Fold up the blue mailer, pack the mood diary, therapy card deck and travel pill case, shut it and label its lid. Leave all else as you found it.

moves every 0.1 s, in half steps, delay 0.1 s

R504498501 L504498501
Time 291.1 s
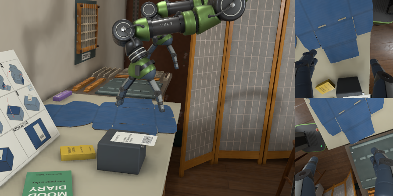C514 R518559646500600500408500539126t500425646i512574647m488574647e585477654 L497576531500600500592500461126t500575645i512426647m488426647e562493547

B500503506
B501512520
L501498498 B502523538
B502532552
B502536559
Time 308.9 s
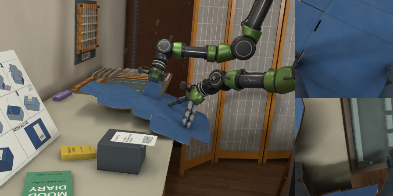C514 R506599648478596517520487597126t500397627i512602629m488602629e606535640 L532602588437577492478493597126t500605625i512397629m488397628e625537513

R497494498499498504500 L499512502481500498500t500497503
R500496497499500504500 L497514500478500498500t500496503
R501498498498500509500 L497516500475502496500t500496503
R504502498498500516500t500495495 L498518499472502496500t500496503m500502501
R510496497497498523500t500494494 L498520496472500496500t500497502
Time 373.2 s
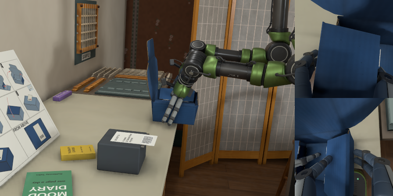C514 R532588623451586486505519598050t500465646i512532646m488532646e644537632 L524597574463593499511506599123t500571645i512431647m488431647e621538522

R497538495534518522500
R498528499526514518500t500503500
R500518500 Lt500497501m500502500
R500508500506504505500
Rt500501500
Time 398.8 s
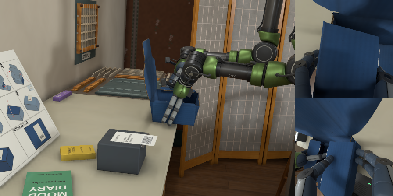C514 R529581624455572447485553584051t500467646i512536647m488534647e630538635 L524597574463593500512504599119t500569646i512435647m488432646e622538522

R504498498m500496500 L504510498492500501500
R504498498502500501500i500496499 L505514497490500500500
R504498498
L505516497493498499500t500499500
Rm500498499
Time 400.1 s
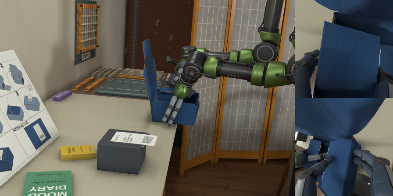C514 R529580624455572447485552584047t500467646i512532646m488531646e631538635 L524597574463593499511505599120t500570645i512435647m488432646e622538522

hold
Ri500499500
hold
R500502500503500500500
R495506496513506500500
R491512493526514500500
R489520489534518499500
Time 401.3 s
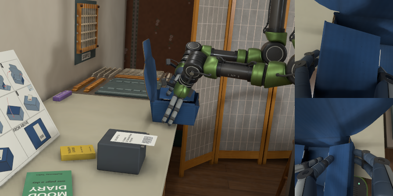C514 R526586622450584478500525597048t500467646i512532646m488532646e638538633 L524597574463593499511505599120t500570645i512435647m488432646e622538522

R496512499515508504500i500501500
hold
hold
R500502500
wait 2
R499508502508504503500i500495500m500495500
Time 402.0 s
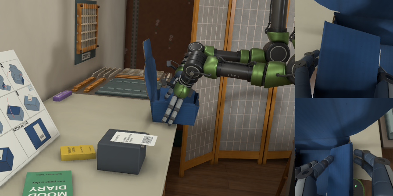C514 R525588622447584488504517599048t500466645i512532646m488532646e641538633 L524598574463593499511505599120t500570645i512435647m488432646e622538522

R497516500513510505500
R496518502516516505500
R495518503516518505500i500495500m500496500
R497522508519514502500t500507499
R497528510526510500500i500498500
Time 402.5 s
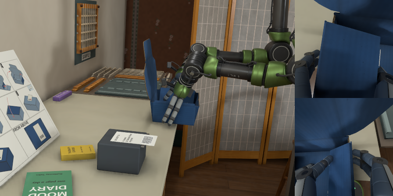C514 R525590622444583499511509599046t500464645i512527647m488527646e644537634 L524597574463593499511505599121t500571645i512435647m488432646e621538522

R497532513528504497500
R498538516529502495500i500498499
R498542519528502494500t500508500
R500546520526502493500
R501546521
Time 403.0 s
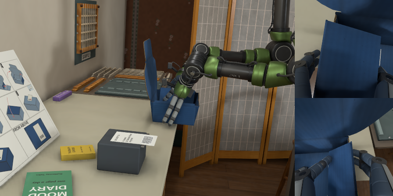C514 R525590622443582511513495599047t500461644i512525646m488526646e644537635 L524598573462593498510506599122t500572644i512435647m488432646e621538522

R500548523518504494500
R501548524
R501548524513504493500
R501548524503502492500m500499499
R500546526492502494500
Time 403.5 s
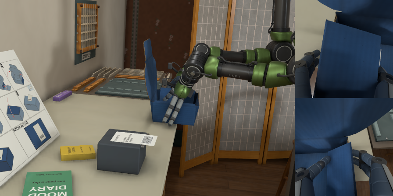C514 R525590623443581513513494599049t500459644i512525646m488525646e644537635 L524598573462593498510506599122t500572644i512435647m488432646e621538522

R500542526485502496500
R500538526482502496500
R500534523485502496500
R500532520487502497500
R499528517490502497500
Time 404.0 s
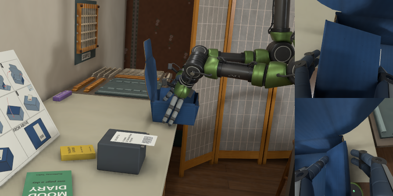C514 R525592625442582498513512598053t500454645i512525646m488524645e644537633 L524598574462593499510506599122t500572644i512435647m488432646e621538522

R499526514491502498500
R500522513495502496500
R500522510
hold
R499520507507502498500
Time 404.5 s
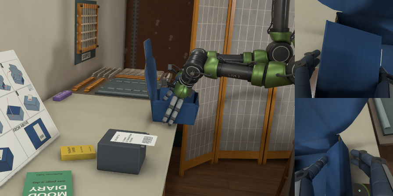C514 R525593626442581491513521597054t500454645i512525646m488524645e643538633 L524598574462593498510506599124t500574644i512435647m488432646e621538522

hold
hold
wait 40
R499516507505500497500
R502504501501494496500
R505488494497486495500
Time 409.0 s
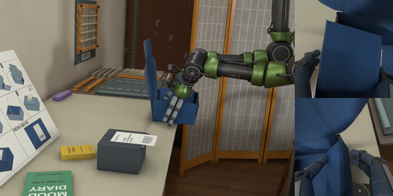C514 R525592626442581491513520597053t500454645i512525646m488524645e643537632 L524598574462593498510506599124t500574644i512435647m488432646e621538522

R506480489498478493500
R508474486498476493500
R507476488495480493500t500505500i500508501m500508501
R505478491492486494500t500502500i500508501m500508501
R502486494i500506500
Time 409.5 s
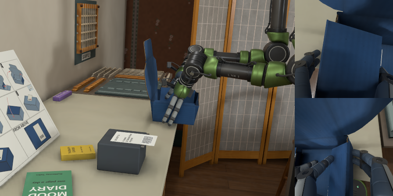C514 R526589623447582480501524597045t500468645i512530647m488530646e639538633 L524598574463593499511506599124t500574644i512435647m488432646e622538522

Ri500503500
Rt500500501i500501500m500499500
Ri500498500
Rt500499501
Rt500499500
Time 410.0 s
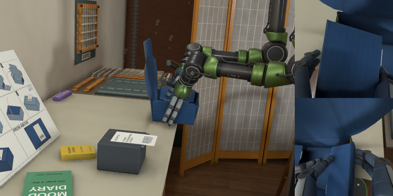C514 R527587623449583477499526597049t500467646i512534647m488534647e639538633 L524598574463593499511506599124t500574644i512435647m488432646e622538522

Ri500498500m500498500
hold
R500502497t500500499i500497499
hold
Rm500498499
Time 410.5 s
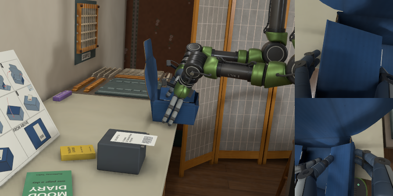C514 R526587623449583477499526597050t500466646i512533647m488533647e639538633 L524598574463593499511506599124t500574644i512435647m488432646e622538522

Ri500497500
Rm500498499
hold
Rt500503500m500497500
R501496498497498500500t500512498i500491499m500491499
R501492498494496501500t500524493i500481496m500482496
R500492500t500533486i500472491m500472491
R497496500500500503500t500524489i500473490m500472490
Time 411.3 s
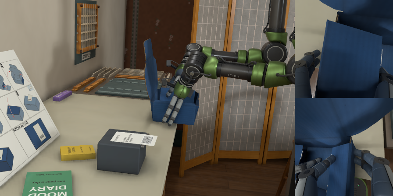C514 R527587623449582476498527596038t500475644i512530647m488530646e638538633 L524598574463593499511506599124t500574644i512435647m488432646e622538522

R496502499509504505500t500518494i500471490m500471491 L502512497
R495506496518510504500t500512497i500476493m500477494
R497512495523512506500t500508499i500480495m500482496
R495522493528516504500t500506499i500486496m500486496
R494528495528516504500t500501501i500490497m500490497
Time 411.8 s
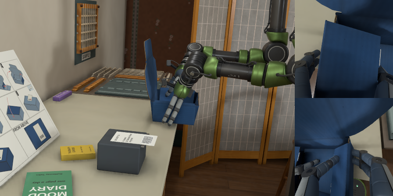C514 R526587623446583485502519598027t500482642i512526647m488526647e641538633 L524598574462593499511506599123t500573644i512435647m488432646e621538522

R492534497526516503500i500493498m500492498
R492536497523514500500t500500502i500494499m500494499
R494538498521512499500t500503501m500494499
R493538499517510498500t500508499i500491498m500491498
Rt500512497i500488497m500488497
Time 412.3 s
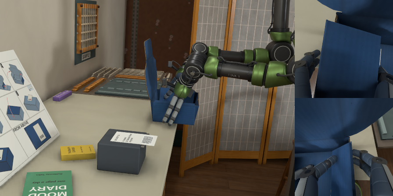C514 R525589622443582503512505599035t500475643i512527646m488527646e644537634 L524598574462593498510506599123t500573644i512435647m488432646e621538522

R496534502t500515496i500486496m500485496
Rt500516496i500484496m500484496
Rt500517496i500483496m500483496
Rt500518495i500483495m500482495
R496530505502500494500
R498522509493494492500
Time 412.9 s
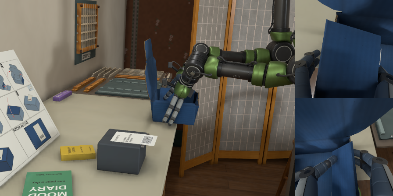C514 R525589622443582505513503599034t500476643i512527646m488528646e644537634 L525598574462593498510506599123t500573644i512435647m488432646e621538522

R501512511482486491500
R502500514473482492500
R505492514469480494500
R504490511477484497500
R503492505t500517495i500488498m500487497
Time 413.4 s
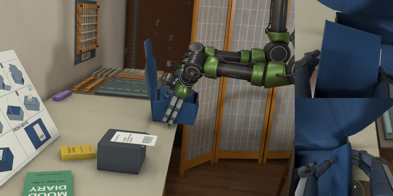C514 R525588624447583485503519598030t500476644i512524645m488524645e640538633 L524598574463593499511505599123t500573644i512435647m488432646e622538522

Rt500514496i500490498m500490498
Rt500511497i500492499m500492498
Rt500507498i500494499m500494498
Rt500504499i500496499m500496499
Rt500502500i500498500m500498500
Rt500501500i500499500m500499500
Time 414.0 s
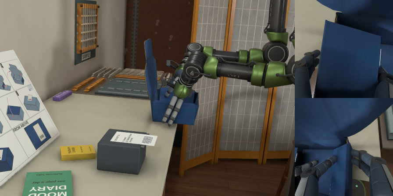C514 R526588624447583483502521598031t500476644i512524646m488524646e639538633 L524598574463593499511505599123t500573644i512435647m488432646e622538522

R502498504t500501500
Rt500500501i500500499m500499500
Ri500501500m500501500
Rt500499500m500501500
hold
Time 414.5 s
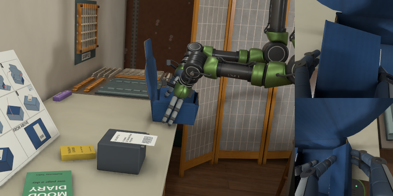C514 R526587624447583483501521598034t500473646i512525646m488525646e639538633 L524598574463593499511505599123t500573644i512435647m488432646e622538522

hold
hold
Rt500501500
L505502497t500499501i500496499m500497500
L507486498t500512495i500482494m500483494
Rt500502500 L511460496t500525487i500468486m500471486
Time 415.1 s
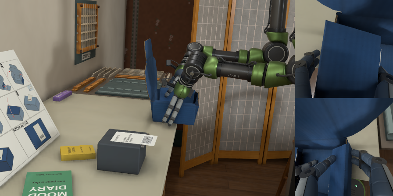C514 R526588625447583483501521598036t500472645i512526646m488525646e639538633 L525597574463593498511507599126t500575644i512430646m488428646e622538522

L515426497t500528483i500468483m500470483
L522398494m500478485
L527380491m500489492
L527384478507492498500m500496497
L524406460520476498500
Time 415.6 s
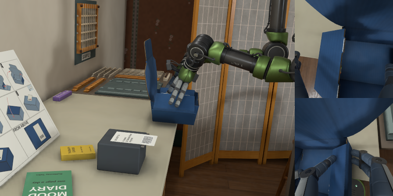C514 R526587625447583483501521598035t500473645i512526646m488525646e640538633 L529578572463593497510508599126t500602627i512399629m488397628e625537520

L519432444533460493500
L517450440544448489500
L513458441551442484500
L509464443553440481500
L506472441554440476500
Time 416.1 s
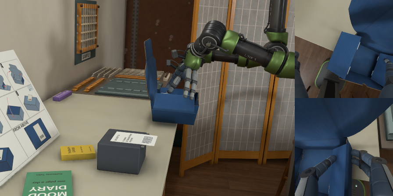C514 R526587624447583483501521598035t500473645i512526646m488525646e639538633 L532566561470594514475479594126t500602627i512398629m488397628e636536522

L503480438552442472500
L499490436552444467500
L498500435552446462500
L494512437553450458500
L490522439553454455500
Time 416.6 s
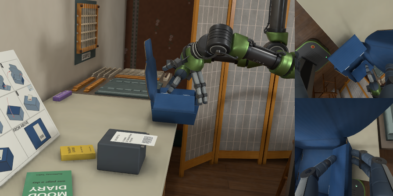C514 R526587625447583483501521598035t500473645i512526646m488525646e639538633 L531565548483590540434459563126t500602627i512398629m488397628e636535530

L487534449552458450500
L486546463552462447500
Rt500501500 L485554483552466444500
L487560500551470441500
L489562514550476440500
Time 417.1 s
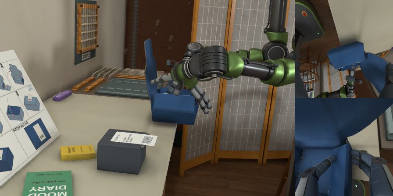C514 R526588624447583483501521598035t500473645i512526646m488525646e639538633 L529573543501572569408474528126t500602627i512398629m488397628e625537530

L490566523550480440500
L488574531540486450500
L487592543525492469500
Rt500501500 L488586541
Rt500501501 L495558529
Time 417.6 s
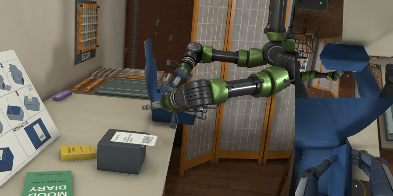C514 R526588624447583483501521598035t500473645i512526646m488525646e640538633 L526589550514550586401500516126t500602627i512398629m488397628e615538526

hold
hold
hold
L500500500500500500500
Rt500501499
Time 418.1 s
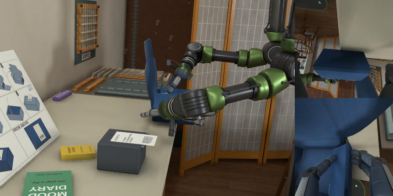C514 R526587624447583483501521598035t500474646i512526646m488525646e640538633 L526593551513550585401500515126t500602627i512398629m488397628e614538526

hold
Rt500500499 L503498502
L505498517
L507498536
L508498552
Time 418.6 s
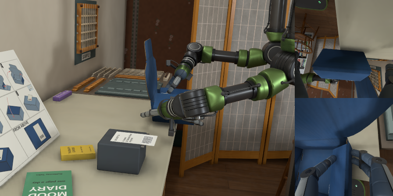C514 R526588624447583483501521598035t500473645i512526646m488525646e640538633 L526593553513550585401500515126t500602627i512398629m488397628e614538526

L509498560
L510500561
L510500561
L510498556
L508498552m500502501
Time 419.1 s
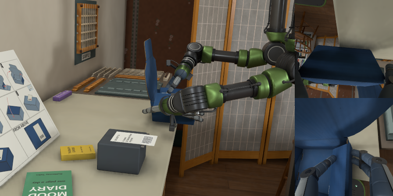C514 R526587625447583483501521598036t500473645i512527646m488526646e639538633 L528593566514550585401500516126t500602627i512398629m488396627e619538526

L508502545
Ri500498500 L505502539m500503502
R501500498m500498500 L504502531
L506498522m500499499
Ri500497500 L505498514t500501499m500498498
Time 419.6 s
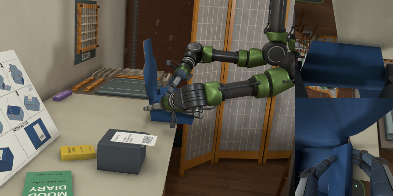C514 R526588625447583483501521598037t500473645i512528647m488527647e640538633 L529593573513550585401500515126t500602627i512398629m488400630e621538526

Ri500496500m500497500
Lm500497498
Rt500501500i500495500m500496500
L502500501m500497498
Ri500495499m500495499
Ri500495499 L500498500i500509506m500501501
Ri500495499 L498498499500502500500t500501500i500513508
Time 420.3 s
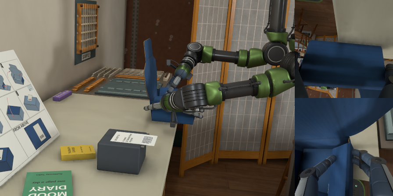C514 R526588625447583483501521598037t500473646i512527647m488527647e640538633 L529593574513550586401500515126t500602627i512399630m488395627e621538526

Rt500502500i500495499 L497498498t500500501i500513508
L495498496t500495504i500498499m500505504
Ri500495498m500496499 L495498496t500493505
Rm500496499 Lt500492506i500497499m500506505
Ri500495498m500496499
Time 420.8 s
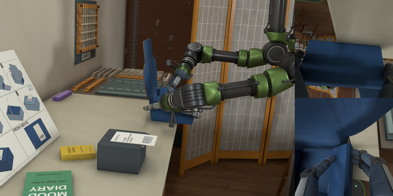C514 R526588625447583483501521598036t500472646i512526647m488526647e640538633 L528593573514550586401500516126t500600629i512404633m488398628e620538526

Rt500503499 Lt500496503i500502501m500505504
L500500500t500497502
hold
hold
hold
Ri500495499
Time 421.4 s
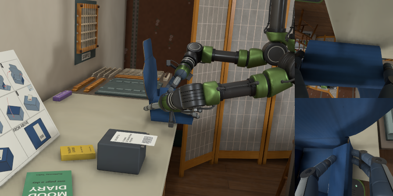C514 R526588625447583483501521598035t500473645i512526647m488525647e640538633 L528593573514550585401500516126t500599630i512406634m488399629e619538526

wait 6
Ri500495500m500497500
hold
hold
Rt500480500i500500499m500500499
Rt500473499
Rt500471499
Rt500475496i500499500m500499500
Rt500499499
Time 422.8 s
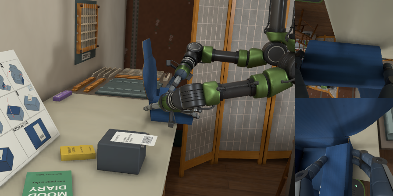C514 R526588625447583483501521598066t500444645i512527646m488527646e640538633 L528593573514550585401500516126t500599630i512406634m488399629e619538526

Rt500510501
hold
Lm500505504
hold
hold
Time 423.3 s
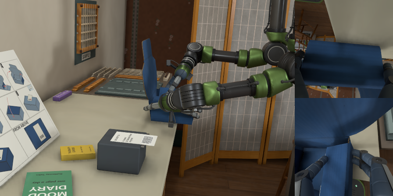C514 R526588625447583483501521598057t500452645i512527647m488527647e640538633 L528593573514550585401500516126t500599630i512406634m488399629e619538526

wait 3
R501500498
hold
hold
Lt500499501m500502502
Lt500499500m500500501
Lt500502499i500498499m500499499
Lt500503498i500496498
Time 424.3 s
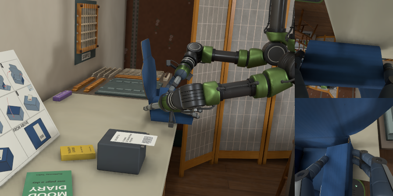C514 R526588624447583483501521598057t500453646i512527647m488527647e640538633 L528593573514550585401500516126t500599630i512406634m488397628e619538526

Lm500501501
hold
L502498491500502500500
L499496476
L496496456
L496498441m500502501
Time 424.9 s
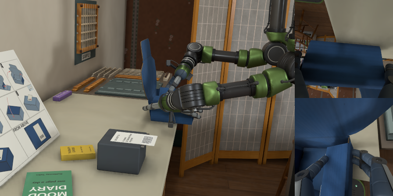C514 R526588624447583483501521598057t500453646i512527647m488527647e640538633 L527592571515550585401500517126t500602627i512402632m488397628e618538526

L496498434
L495498435
L495498448m500499500
Rt500506500 Lt500501499i500498498
Rt500510500 L500500487i500497497m500499499
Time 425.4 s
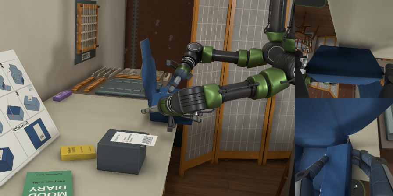C514 R526588624447583483501521598056t500453646i512527647m488526647e640538633 L526592559515550585401500517126t500602627i512402632m488398629e615538526

Rt500513500 Li500497497
Rt500512499 Li500497498
hold
Rt500504499 Li500505505
Li500518513
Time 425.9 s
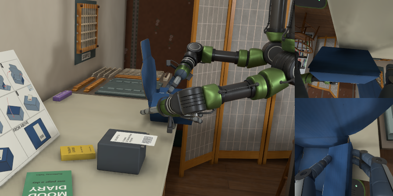C514 R526588624447583483501521598047t500462645i512527647m488526647e640538633 L526592558515550585401500517126t500603627i512397629m488399629e615538526

Li500522515
Li500521512
Li500524511
Li500525509
Li500525507
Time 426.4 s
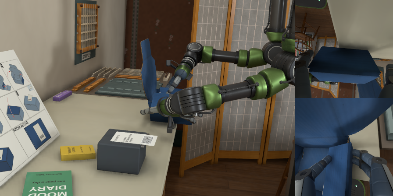C514 R526588624447583483501521598048t500462645i512527647m488526647e640538633 L526592558515550585401500517126t500603627i512427647m488399629e615538526

Li500526505
Li500526503
Li500526501
Li500526498
Li500525496
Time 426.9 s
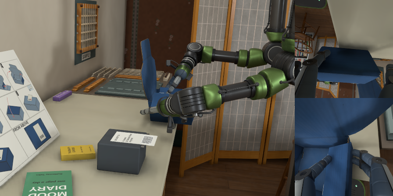C514 R526588624447583483501521598048t500462645i512527647m488526647e640538633 L526592558515550585401500517126t500603627i512465653m488399629e615538526

Li500525494
Li500524492
Li500523490
Li500509494
Li500511492
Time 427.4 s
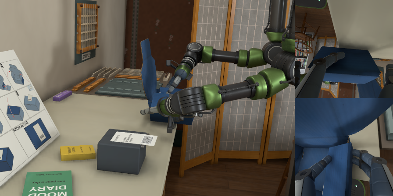C514 R526588624447583483501521598048t500462645i512527647m488526647e640538633 L526592558515550585401500517126t500603627i512500643m488399629e615538526

Li500509492
Li500510491
Li500508492
Li500505492
Li500504492
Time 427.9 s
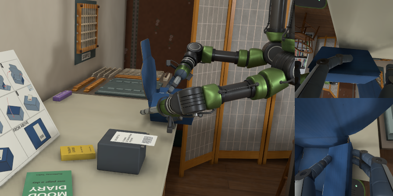C514 R526588624447583483501521598048t500462645i512527647m488526647e640538633 L526592558515550585401500517126t500603627i512512633m488399629e615538526

Li500503493
Li500503492
Li500502492
Li500502492
hold
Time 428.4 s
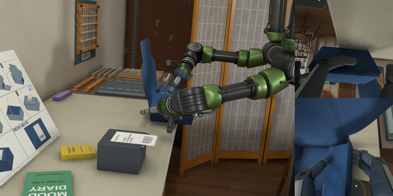C514 R526588624447583483501521598048t500462645i512527647m488526647e640538633 L526592558515550585401500517126t500603627i512517619m488399629e615538526

hold
Rt500493501 L503496512
Rt500489501 L503494525500502500500
Rt500485501 L508492539
Rt500487500 L509494547
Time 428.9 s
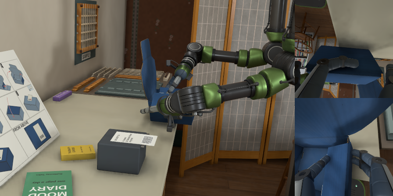C514 R526588624447583483501521598055t500455646i512527647m488526647e640538633 L526592560515550585402500518126t500603627i512518616m488399629e615538526

Rt500494499 L510496549
Rt500504499 L510498549
Rt500513498 L508498542
Rt500519499 L506500535
Rt500523498 L503500525
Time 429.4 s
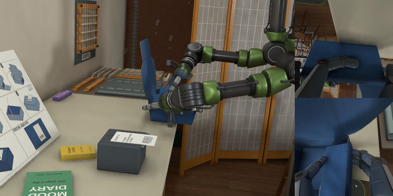C514 R526588624447583483501521598055t500455645i512527647m488526647e640538633 L528591570516550585402500518126t500603627i512518615m488399629e618538526

Rt500522498 L501500518
R503500500t500516499
Rt500507500
Rt500497502 Li500500501
hold
